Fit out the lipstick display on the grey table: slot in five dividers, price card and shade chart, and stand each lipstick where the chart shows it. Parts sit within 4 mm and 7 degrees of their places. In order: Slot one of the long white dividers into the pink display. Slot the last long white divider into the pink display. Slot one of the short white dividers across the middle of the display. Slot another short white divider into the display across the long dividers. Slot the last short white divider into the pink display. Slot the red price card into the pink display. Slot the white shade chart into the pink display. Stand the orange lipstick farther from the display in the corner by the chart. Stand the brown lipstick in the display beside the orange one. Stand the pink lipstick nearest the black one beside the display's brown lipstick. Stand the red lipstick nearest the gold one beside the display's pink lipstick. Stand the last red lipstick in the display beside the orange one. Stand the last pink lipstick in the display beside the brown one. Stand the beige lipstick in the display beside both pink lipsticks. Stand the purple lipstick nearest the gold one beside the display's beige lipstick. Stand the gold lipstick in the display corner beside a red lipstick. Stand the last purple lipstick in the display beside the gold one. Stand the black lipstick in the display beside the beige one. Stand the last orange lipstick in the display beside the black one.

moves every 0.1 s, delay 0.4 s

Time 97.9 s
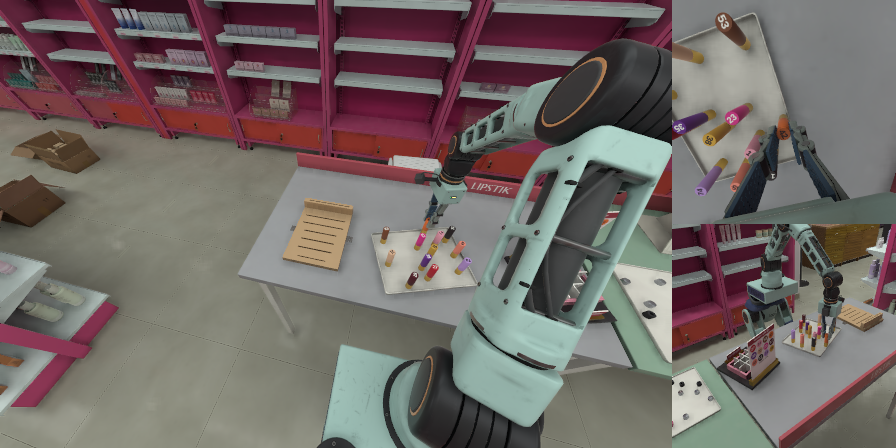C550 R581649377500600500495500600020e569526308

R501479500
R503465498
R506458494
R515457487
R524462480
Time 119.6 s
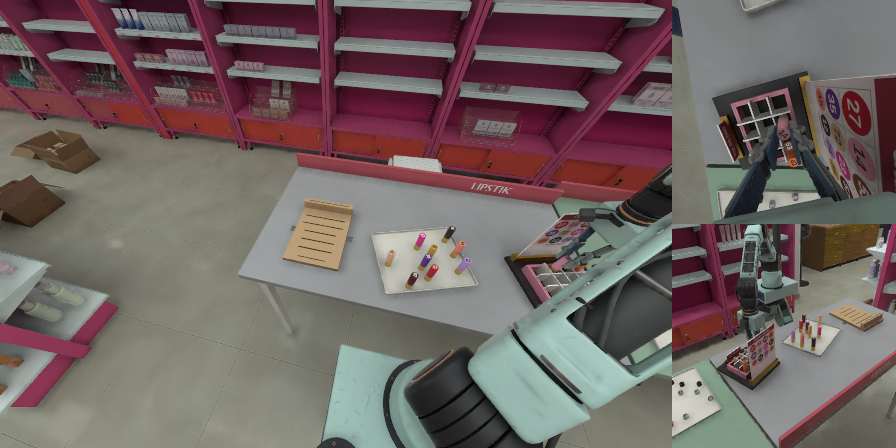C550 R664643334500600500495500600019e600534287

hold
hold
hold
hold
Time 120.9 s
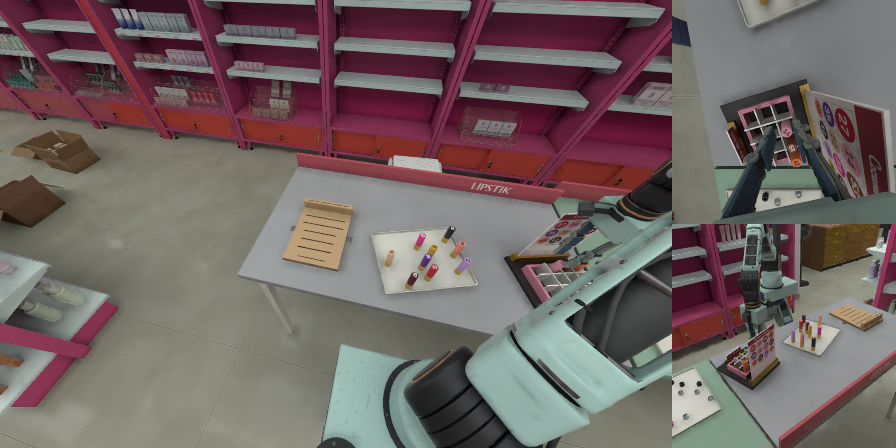C550 R657635333501600501499499600031e595528285

R448501499499509501500
R448501500499510501500
R448502500500510501500
R448502501500509501500
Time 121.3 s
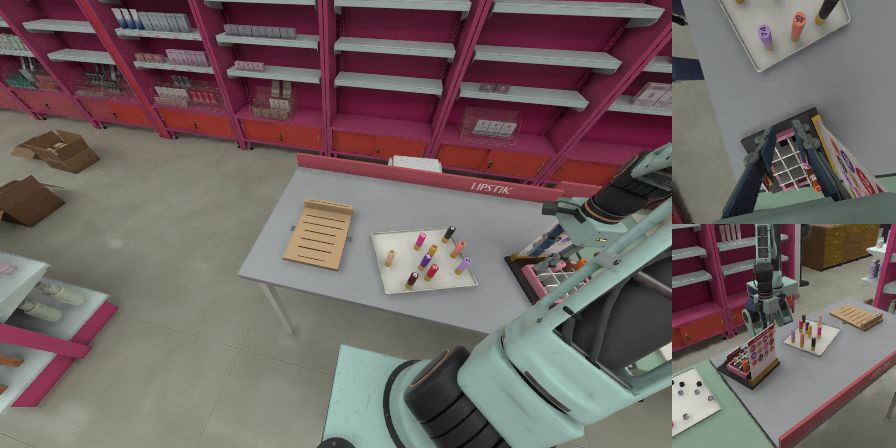C550 R635635331501600501514499599031e581516282

R447501502500509501500
R447501502500509501500
R447501501500509501500
R449502501500509501500
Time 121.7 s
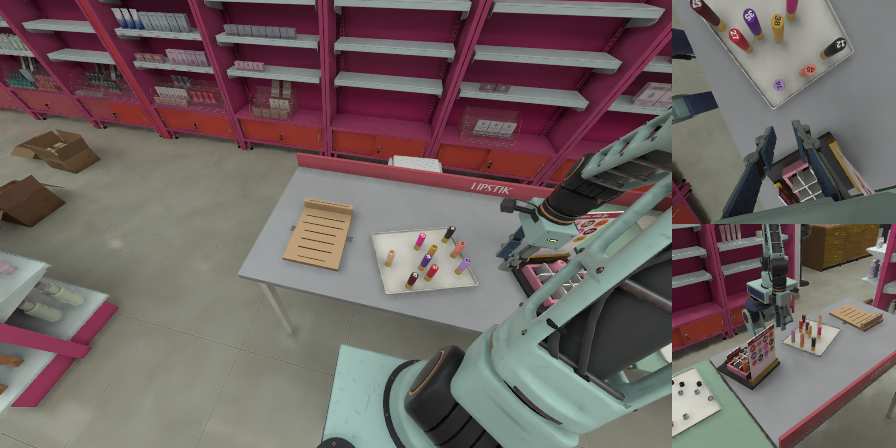C550 R609636331501600500530500596031e566508279

R451504502500509501500
R460509502500508501500
R472512501500505501500
R485512500500503501500
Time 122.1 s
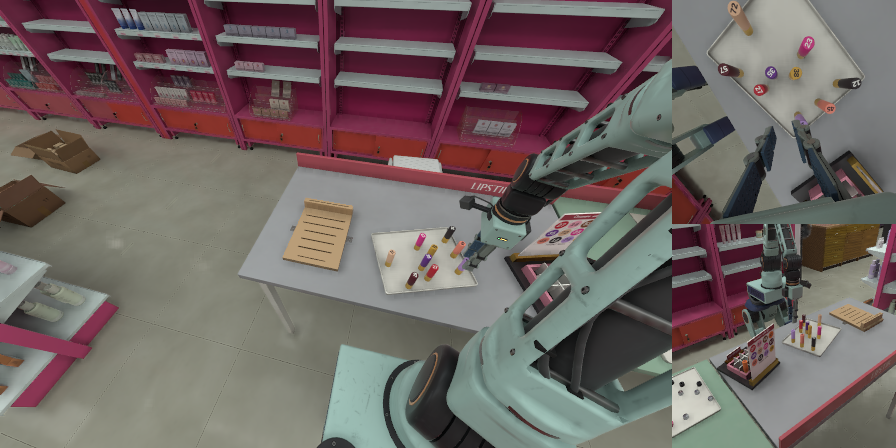C550 R586636331501600500543499590031e555505275

R494510500
hold
hold
hold
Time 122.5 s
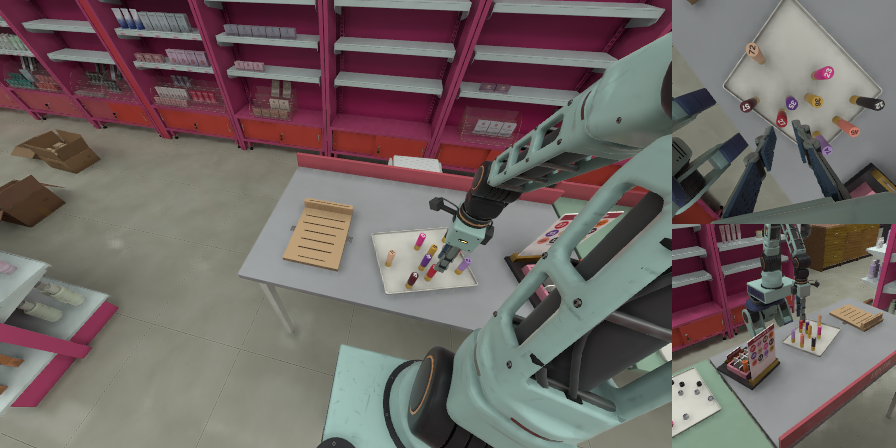C550 R573640331500600500550500587031e552504276

R501508500
R501516500
R501519500
R501516500
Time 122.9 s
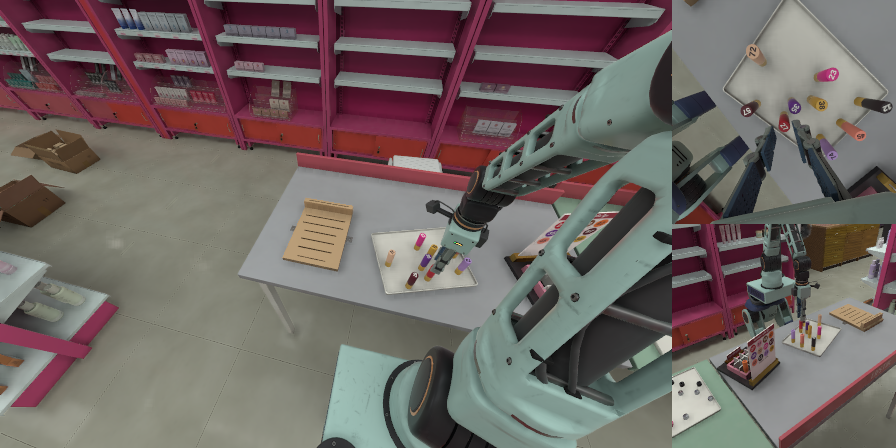C550 R572642331500600500550500586031e553505278

R500509500
R500503500
hold
R500500500500500500469
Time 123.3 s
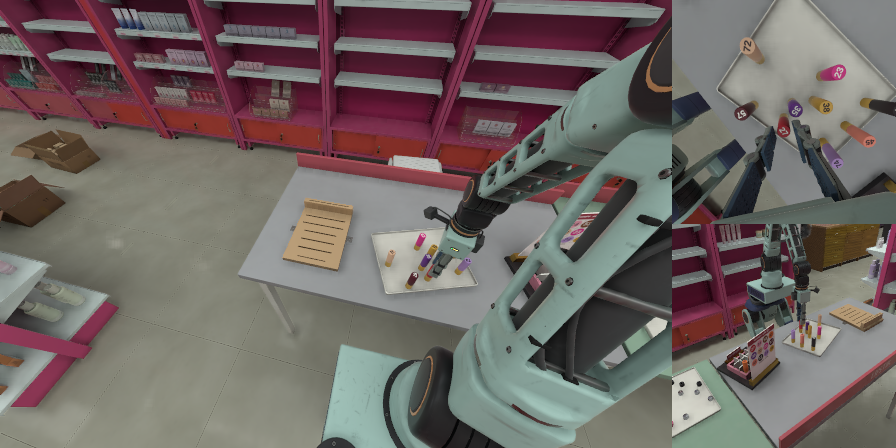C550 R573648331500600500551500586031e555507282

hold
hold
hold
hold
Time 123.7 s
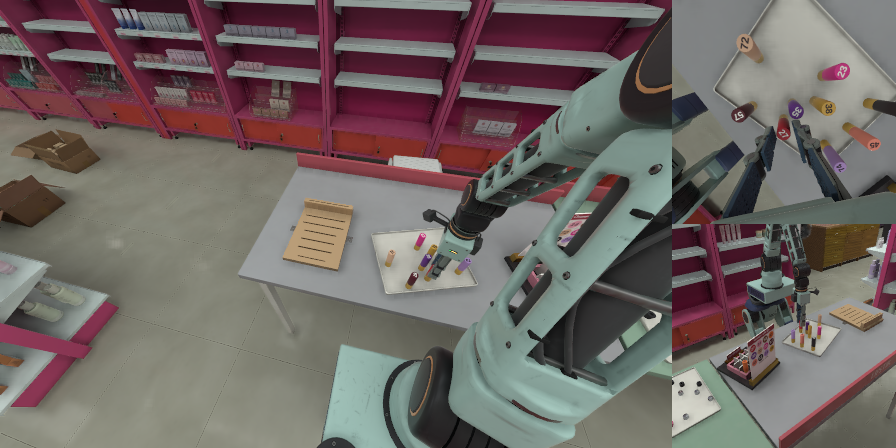C550 R573650331500600500551500586030e556508284

hold
hold
hold
R500490500
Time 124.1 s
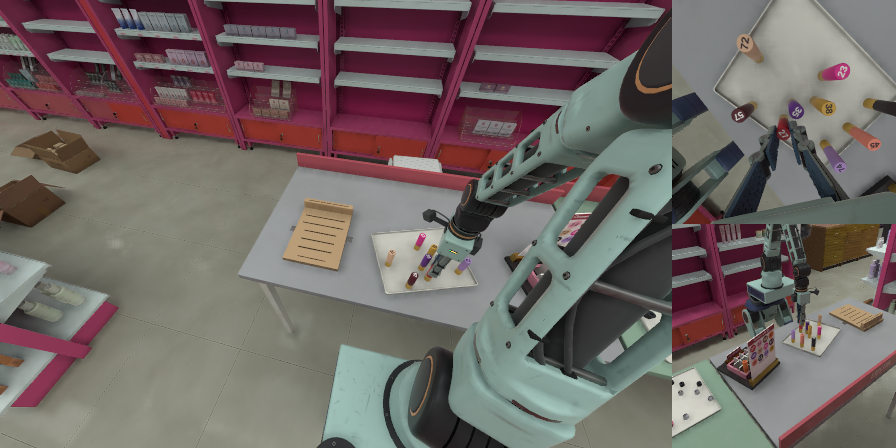C550 R573650331500600500551500586020e556508284

R501478500
R504465500500499500500
R509456500500498500500
R521456499499496500500
R533462499499493500500
R543475499500492500500
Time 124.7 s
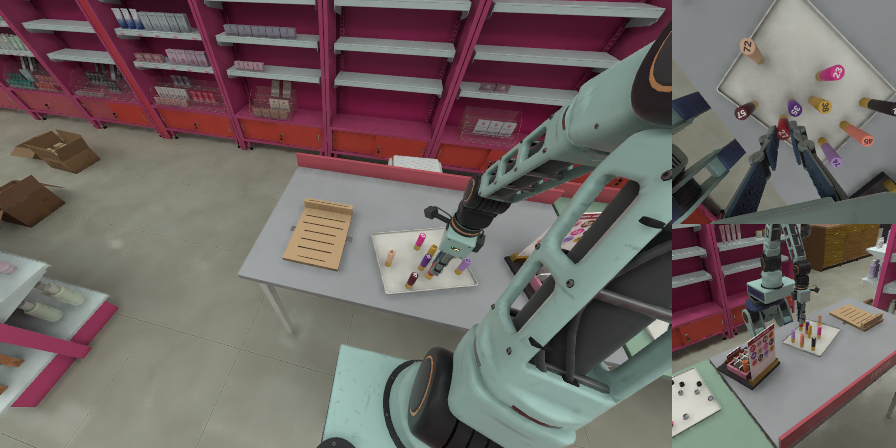C550 R573645331500600500550500586020e554506280

R550486498500491500500
R552494498499489500500
R554498499499489499500
R554499499500489499500
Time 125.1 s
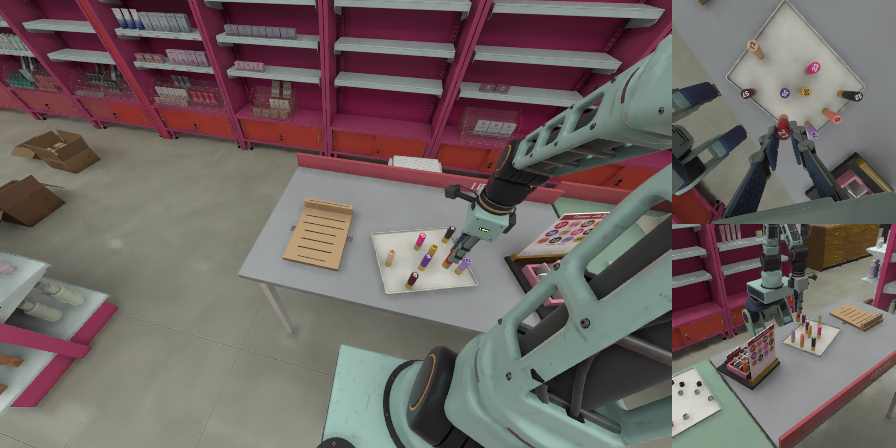C550 R582627331500600500545500589020e550502270

R554499498501489499500
R554499498500490499500
R553500500500490499500
R552500502500489499500
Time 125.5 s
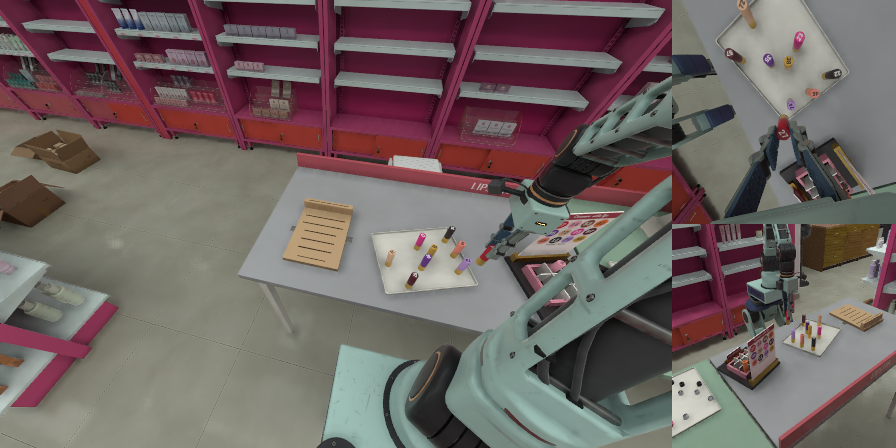C550 R607623331499600500528501596020e561506275

R552500503500489499500e528518513
R552502505500490499500
R547507507500491499500
R535515506500493499500
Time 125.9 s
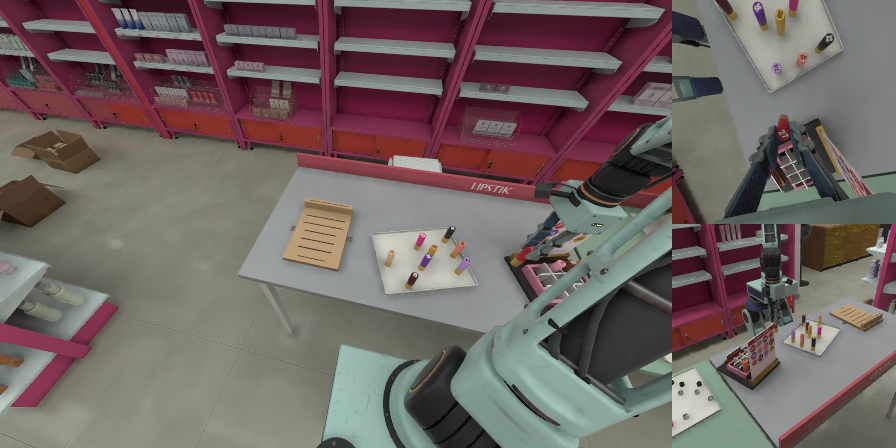C550 R630623330499600500513500599020e575512279

R519522504501496499500
R508519501
R502511500
R499505500
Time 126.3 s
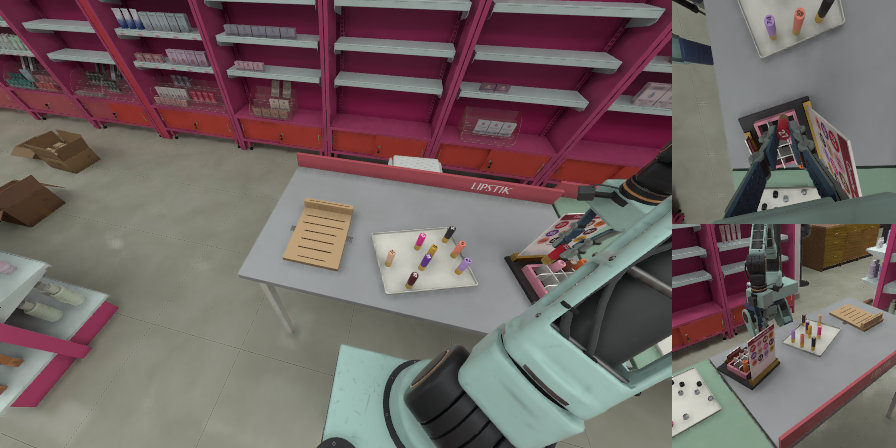C550 R652625333499600499498501600020e588522285

hold
hold
hold
R500506500
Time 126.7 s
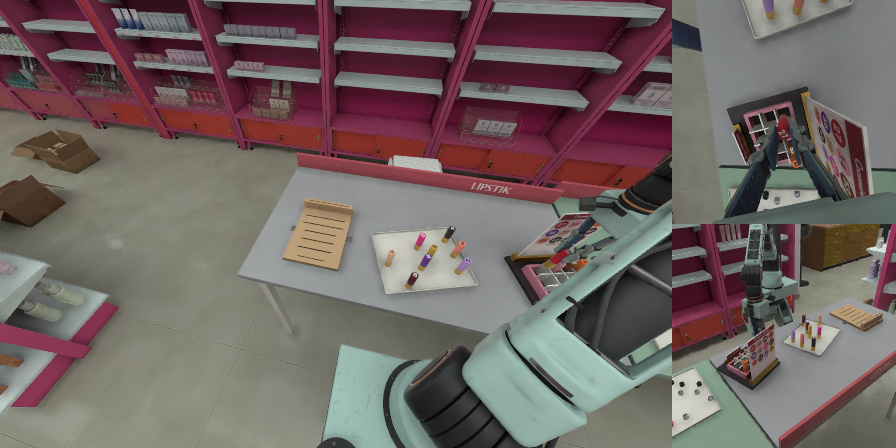C550 R655632333500600500496500600020e591525286

R500514501
R500523501
R500527500
R500524500
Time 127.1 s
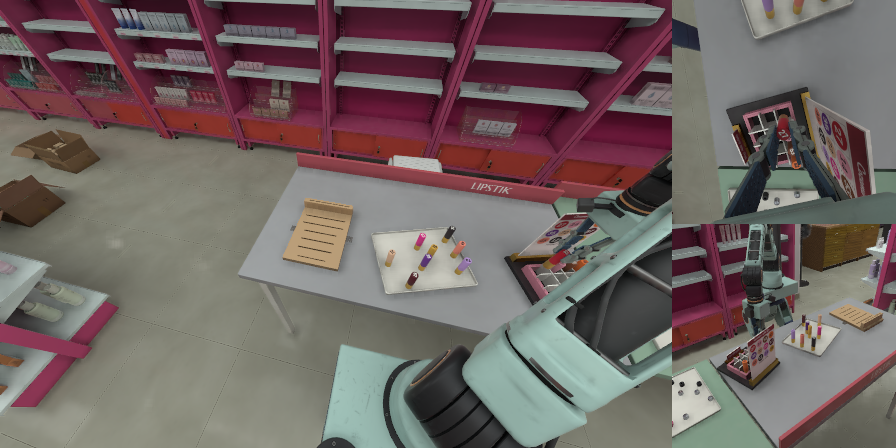C550 R655633333500600500496500600020e591525286

R500518500
R500512500
R500508500500499500511
R500504500
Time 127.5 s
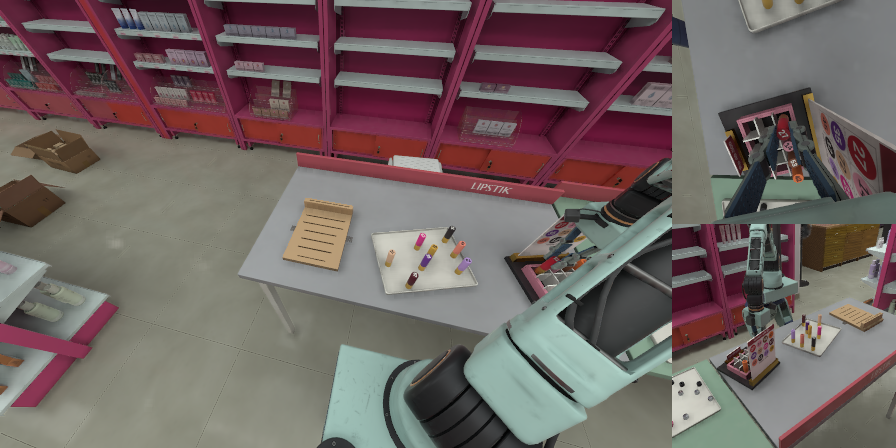C550 R655643333500600500496500600020e594529288

hold
hold
hold
hold
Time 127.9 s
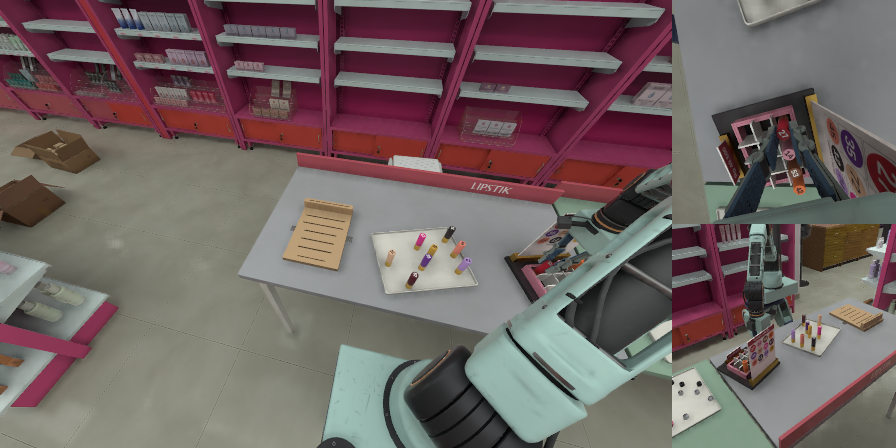C550 R655647333500600500495500600024e595530289

hold
R500490500
R499479500500501500500
R490470498500504500500
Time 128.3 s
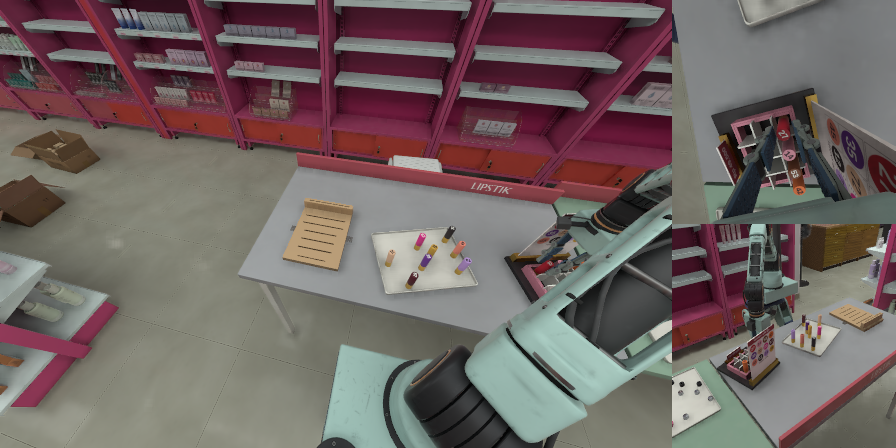C550 R655647333500600500495500600031e595530289

R479468496500508500500
R465479494500512500500
R454494493500516500500
R450502494500518500500
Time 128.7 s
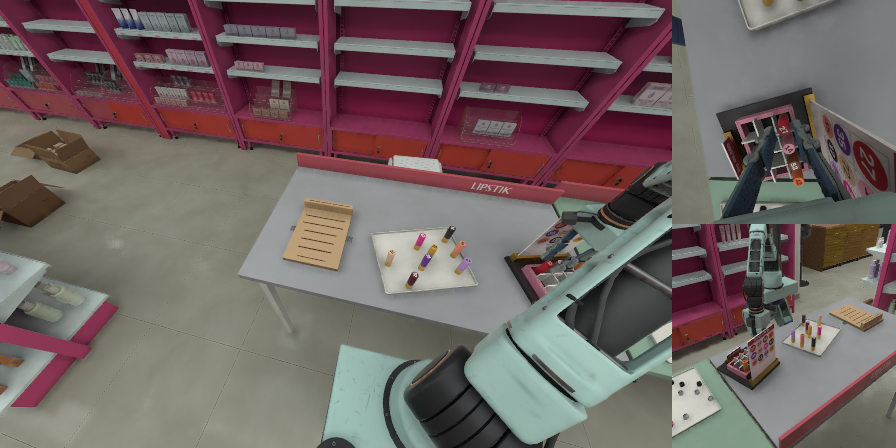C550 R653639333500600500497500600031e592526287

R450501494500519501500
R450501494499519501500
R450501496499518501500
R450501497500518501500
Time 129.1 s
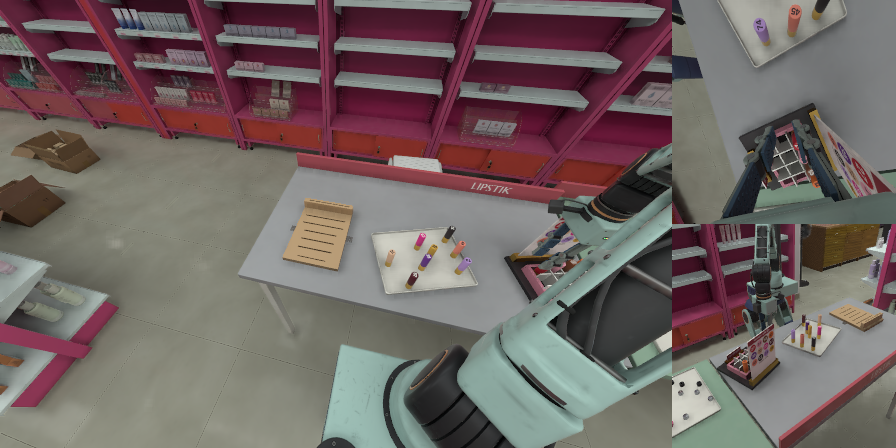C550 R638634331501600501516499599031e582518284

R450501496500518501500
R449502496500518501500
R450502497500518501500
R451501497500518501500
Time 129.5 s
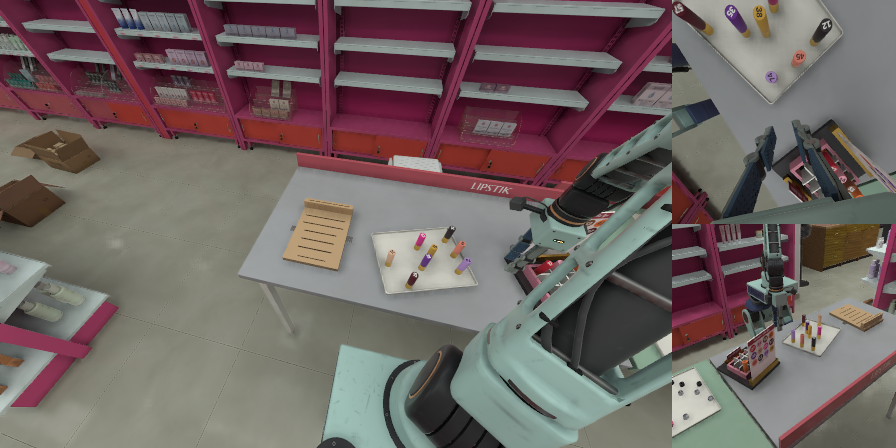C550 R616635329500600500543500590031e568510281

R449501497500518501500
R448501497500519501500
R450501497500519501500
R451502497500518501500
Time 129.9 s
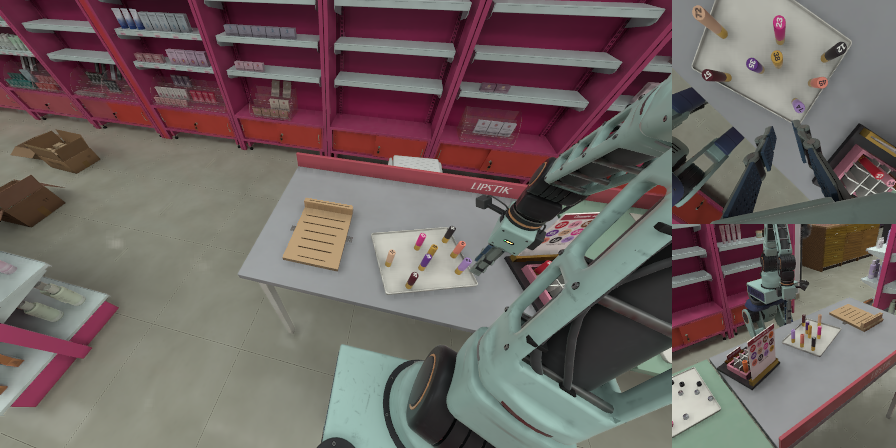C550 R591635327501600500569499573031e554504275

R452504497500517501500
R460508497500514501500
R472512498500511501500
R485512499
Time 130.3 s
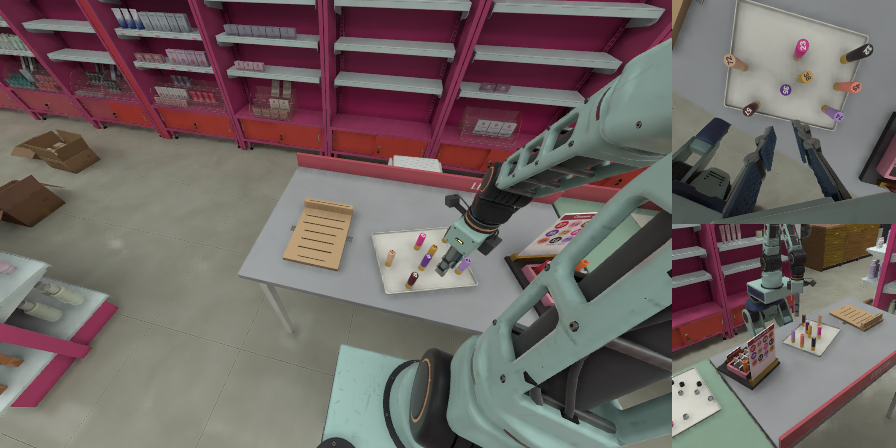C550 R571636325501600500584499554031e548502270

R494510500500502501500
R499505500500501501500
R500502500
hold
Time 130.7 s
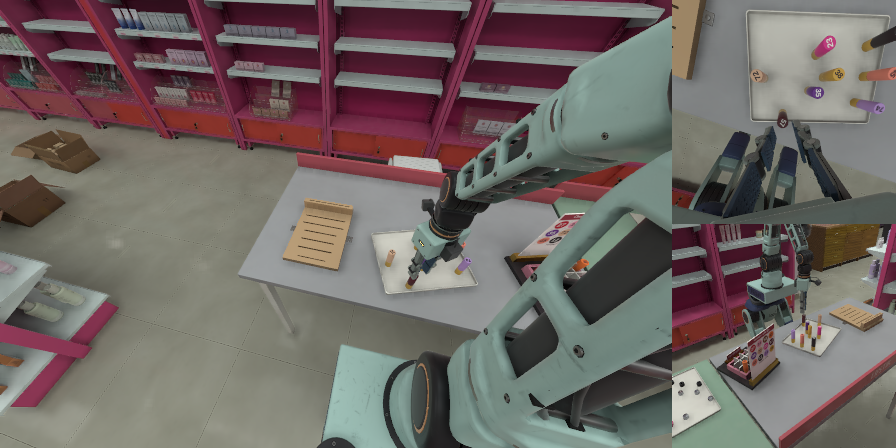C550 R556640324501600500593499536031e544502269

hold
R502507502
R504515502
R504519502
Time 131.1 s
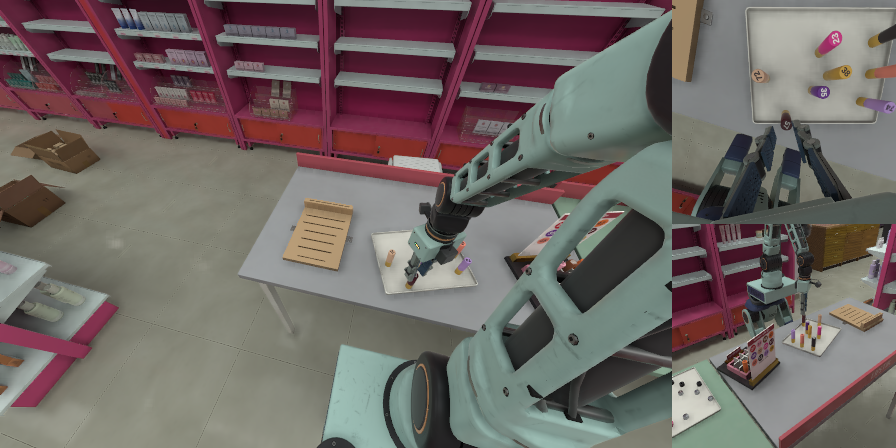C550 R555642324500600500594500535031e544502271

R501516500
R500509500
R500503500
hold
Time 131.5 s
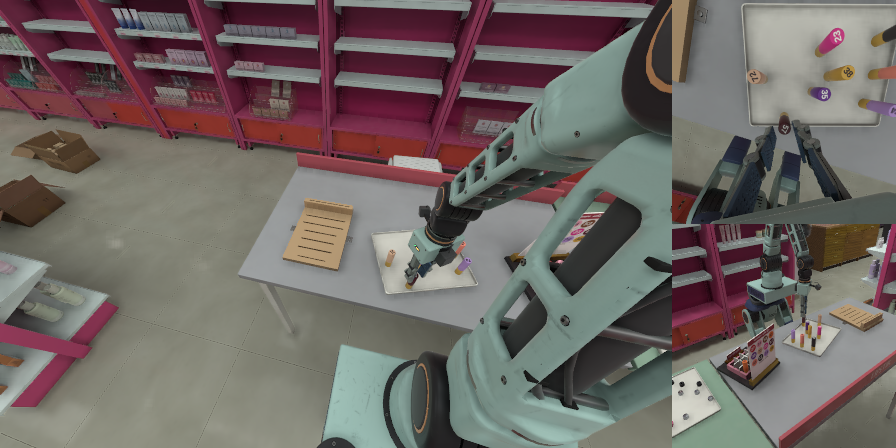C550 R556647325500600500594500535031e546504277

R500500500500500500469
hold
hold
hold
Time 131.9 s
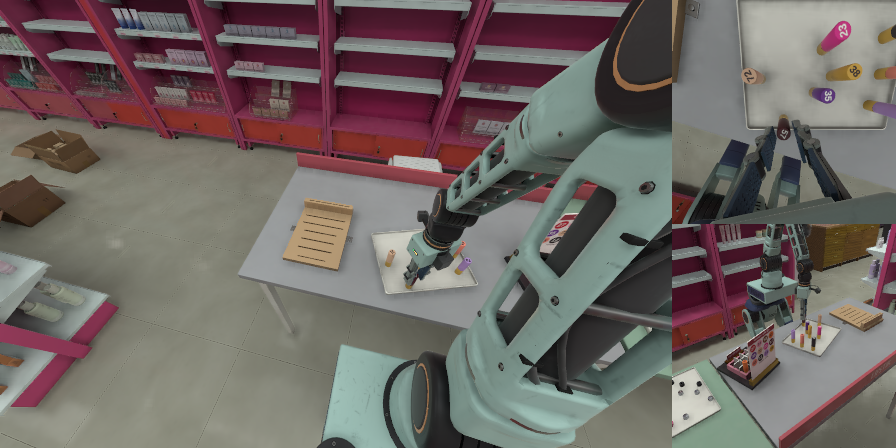C550 R556650325500600500594500535031e546505280

hold
hold
hold
hold
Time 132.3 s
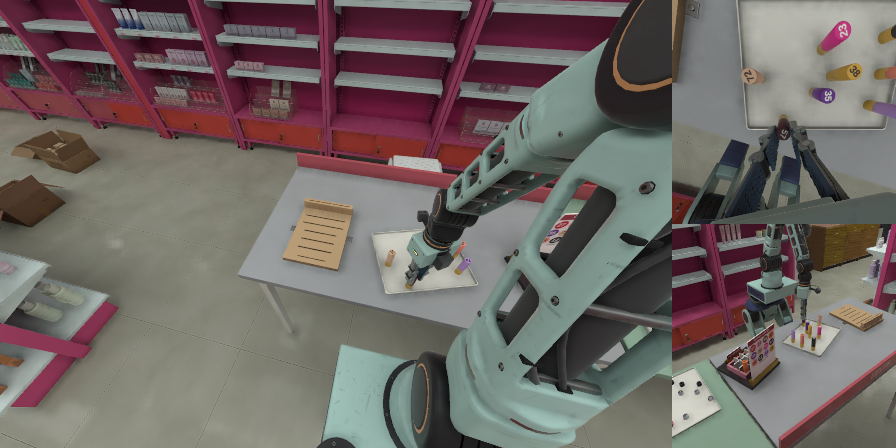C550 R556650325500600500594500535020e547505280

R500489500
R501477500
R505463499500501500500
R511455500500503500500
R523456500500506500500
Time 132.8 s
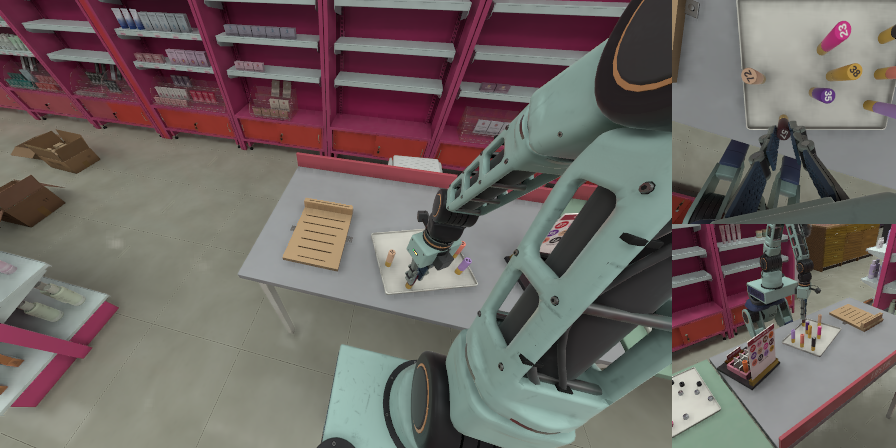C550 R556648325500600500594500535019e546504278

R536463500499509500500
R546477500499512500500
R553488501499513500500
R555496500500514499500
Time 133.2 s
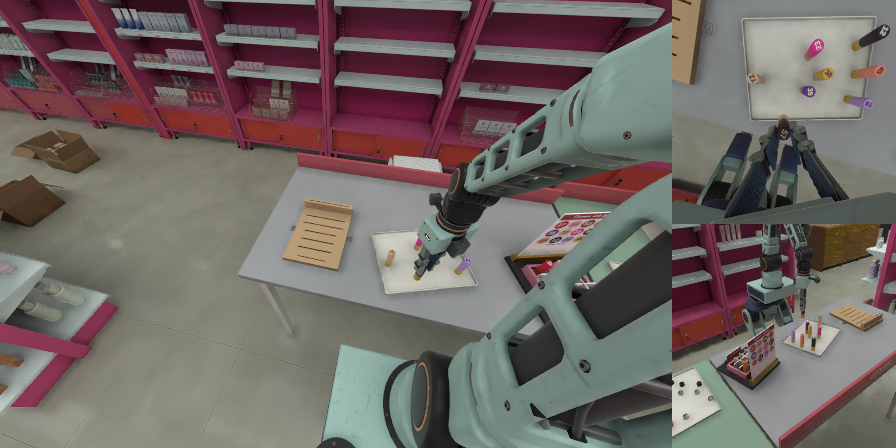C550 R560632325500600501595500532019e543501266

R557498500500514499500
R556499500500514499500
R555500500500514499500
R555500500500514499500
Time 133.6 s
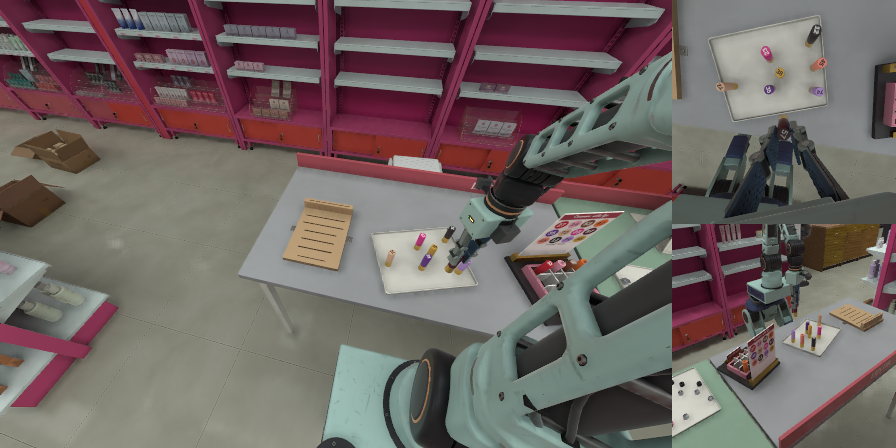C550 R583623325499600500599501512019e546501265

R556499500500514499500
R555500500500514499500
R555500500500514499500e524514523
R555499501500514499500
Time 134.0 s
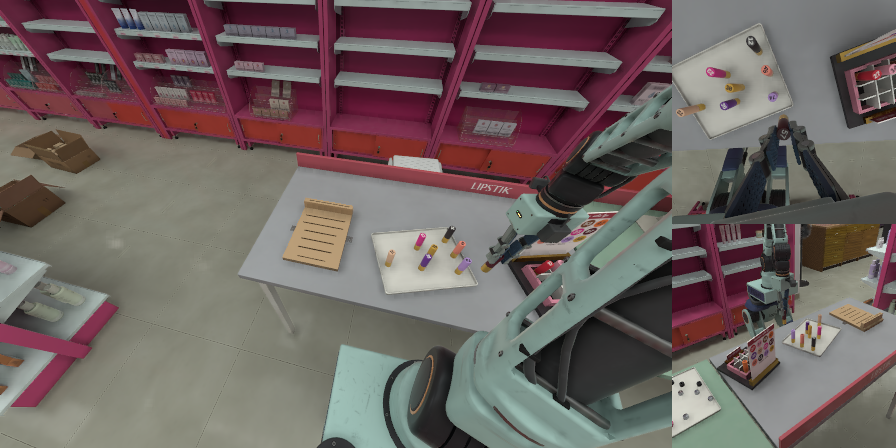C550 R605623325499600500600501494019e553503272

R554499501500514499500
R555499500500514499500
R555499500501514499500
R555500500501514499500
